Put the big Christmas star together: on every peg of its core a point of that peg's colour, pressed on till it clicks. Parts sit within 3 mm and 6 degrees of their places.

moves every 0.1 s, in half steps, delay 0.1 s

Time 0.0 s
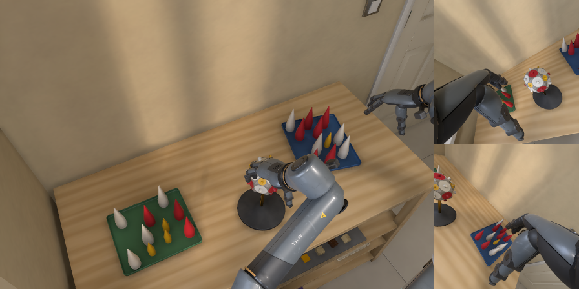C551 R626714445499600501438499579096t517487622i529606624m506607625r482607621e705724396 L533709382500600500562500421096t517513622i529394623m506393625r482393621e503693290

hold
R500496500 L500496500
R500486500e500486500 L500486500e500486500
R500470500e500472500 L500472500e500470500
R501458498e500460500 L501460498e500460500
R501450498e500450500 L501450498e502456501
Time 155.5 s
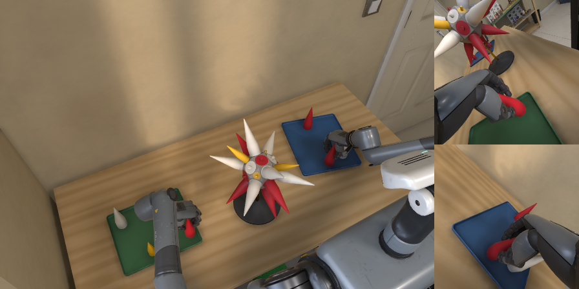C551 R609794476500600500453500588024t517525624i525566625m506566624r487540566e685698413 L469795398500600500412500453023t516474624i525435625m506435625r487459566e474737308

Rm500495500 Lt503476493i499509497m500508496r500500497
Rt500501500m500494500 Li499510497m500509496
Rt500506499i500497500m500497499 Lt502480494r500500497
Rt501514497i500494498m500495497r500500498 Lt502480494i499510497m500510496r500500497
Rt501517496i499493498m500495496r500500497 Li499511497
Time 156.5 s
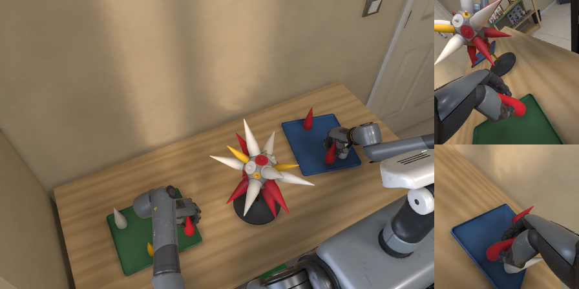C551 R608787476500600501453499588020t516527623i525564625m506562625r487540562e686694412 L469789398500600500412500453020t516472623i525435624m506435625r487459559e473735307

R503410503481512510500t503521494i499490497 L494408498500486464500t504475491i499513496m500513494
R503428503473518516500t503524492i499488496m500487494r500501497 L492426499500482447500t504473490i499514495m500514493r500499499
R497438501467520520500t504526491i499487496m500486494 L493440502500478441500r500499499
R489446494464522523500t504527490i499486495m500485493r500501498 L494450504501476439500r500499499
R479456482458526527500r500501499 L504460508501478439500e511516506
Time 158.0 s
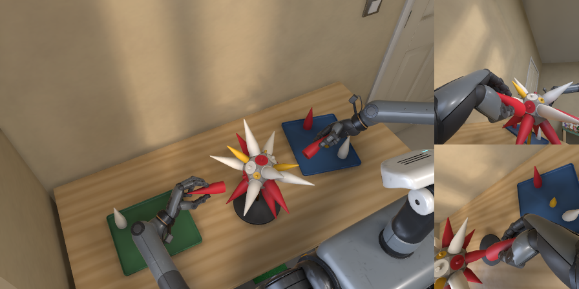C551 R583756455418526448484576563019t517527623i525564625m506561625r486543556e686684411 L489756410592507537523567429020t516471623i525436624m506435625r486457556e497758303

R427506450461524524500e484522522 L549500522500494487500
R431504460476514515500t503524492i499487496m500487494e479514524 L528500512
R444500471491506507500t504527491i499486495m500486493 L508502503
R470500483t503524492i499487496m500487494
R491500495500500500500t503519495i499490497m500489495
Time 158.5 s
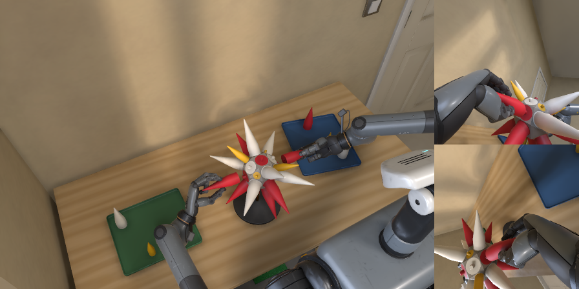C551 R566756446409500458479587545019t517527623i525564625m506561625r486543556e682688416 L497756414591498541533564430020t516471623i525436624m506435625r486457556e501761303

hold
hold
hold
hold
hold
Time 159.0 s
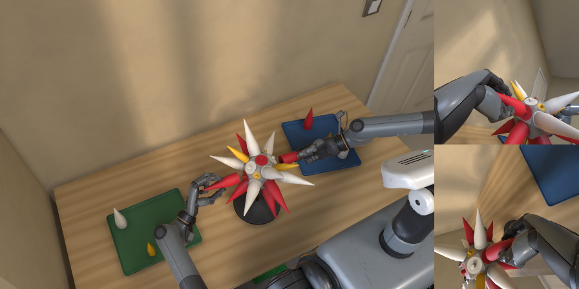C551 R565756445409500458479587545019t517527624i525564625m506561625r486543556e681688416 L497756414591498541533564431020t516471623i525436624m506435625r486457556e501761303

hold
R503498499501500498500 L503500497
R500496500501500496500 L506500494501498498500t505473490i499514495m500515493
R498494499502498494500 L507500492
R498496499502498494500 L507498492500498500500
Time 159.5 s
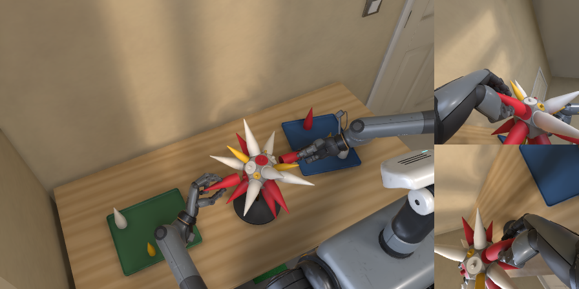C551 R565756445409502458481587546019t517527624i525564625m506561625r486543556e681687416 L498756414591498542534564431020t516471623i525436624m506435625r486457556e502761301

R494498498 L509500499500498500500
R491500495 L509500503
R489498494 L511500506
R489500494 L511500504
R489500494 L511500504
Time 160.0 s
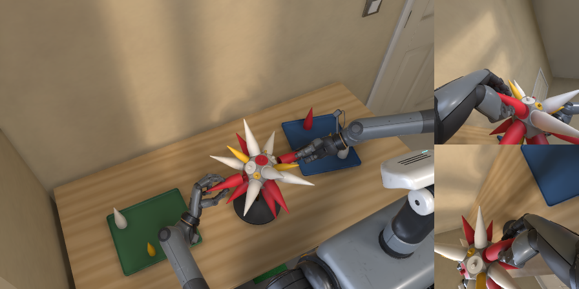C551 R563755444410504457482587546019t517527624i525564625m506561625r486543556e680686417 L500756414590498543534564431020t517471623i525435624m506435625r486457556e503762300

R491500497 L511500504
R491500497 L511500506
R489500496 L511500506
R489500494 L509500503
R491500495 L509500503
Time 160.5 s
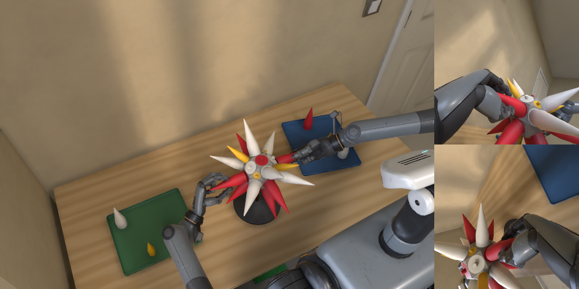C551 R560755443410504457482587546019t517527624i525564625m506561625r486543556e678686419 L504756415590498543534564431020t517471623i525435624m506435625r486457556e505763301

R491500495 L511500504
R488500493t502521494i499489497 L513500505
R484500492t502524492i499488496m500488494 L518500509
R480498491t503526491i499486495m500487494 L522500510
R499500502500500500500t503528490 L498500499500500500500t503472490i499513496m500513495
